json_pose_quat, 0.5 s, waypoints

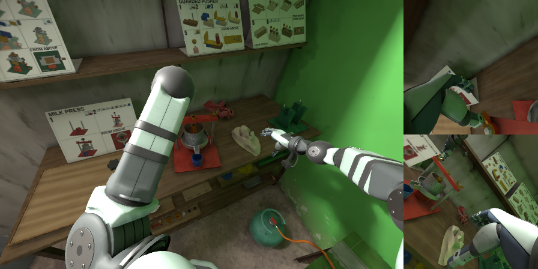R 625 83 246, 21 36 -91, 47 78 41, 81, tips 13 -10 103, 18 89 104, 3 90 105, -11 90 102. L 512 576 264, 1 -1 -100, -9 -100 1, 53, tips 7 -6 104, 20 -71 105, 6 -72 105, -8 -34 55. Base. Head 37 44. Camera 121 52 705, 57 44 -69, 61 -80 0
{"right": {"position": [0.625, 0.083, 0.246], "rotation": [0.054, 0.260, 0.942, 0.204], "gripper": 0.081, "thumb": [0.013, -0.010, 0.103], "index": [0.018, 0.089, 0.104], "middle": [0.003, 0.090, 0.105], "ring": [-0.011, 0.090, 0.102]}, "left": {"position": [0.512, 0.576, 0.264], "rotation": [0.004, 0.999, -0.043, 0.006], "gripper": 0.053, "thumb": [0.007, -0.006, 0.104], "index": [0.020, -0.071, 0.105], "middle": [0.006, -0.072, 0.105], "ring": [-0.008, -0.034, 0.055]}, "base": [0.000, 0.000, 0.000], "head": [0.651, 0.760]}

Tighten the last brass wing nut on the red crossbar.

{"right": {"position": [0.625, 0.084, 0.245]}, "left": {"position": [0.514, 0.577, 0.271], "gripper": 0.048, "thumb": [0.017, -0.010, 0.105]}}
